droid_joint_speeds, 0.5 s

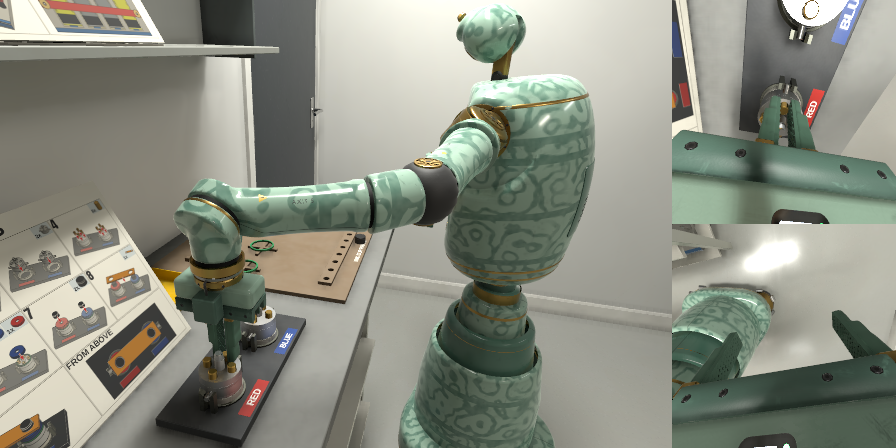R joints -7 13 5 135 122 163 97, 286 -295 767, 0 0 -100, 28 -96 0, 110. L joints 135 97 -125 57 121 -107 -81, 279 758 922, 0 -1 -100, -97 -25 0, 11. Torso joints 286. Base. Camera -87 1119 1331, 43 -81 -39, -88 -48 3

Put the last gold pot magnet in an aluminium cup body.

[0.00, 0.00, 0.00, 0.00, 0.00, 0.00, 0.00, 0.00, 0.00, 0.01, 0.00, 0.01, -0.01, 0.00, 0.00, 0.79, 0.000, 0.000, 0.000, 0.000]
